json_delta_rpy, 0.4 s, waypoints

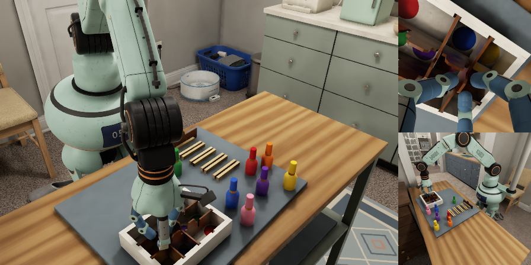R 534 -232 69, 0 -2 -100, 3 -100 2, 17, tips 0 -17 147, 14 8 146, -14 9 147. Base. Camera 880 -487 586, -58 60 -55, 71 70 1

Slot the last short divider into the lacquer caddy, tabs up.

{"arm": {"position": {"x": -22.8, "y": 26.4, "z": 42.1}, "rotation": {"roll": 0.3, "pitch": 0.2, "yaw": 8.6}, "grip": 0.15, "thumb": {"thumb_x": 0.0, "thumb_y": -1.5, "thumb_z": 0.0}, "index": {"index_x": 2.0, "index_y": 1.0, "index_z": 0.0}, "middle": {"middle_x": -2.0, "middle_y": 1.0, "middle_z": 0.0}}, "base": {"forward": 0.1, "left": 0.1, "turn_left": 0.0}}
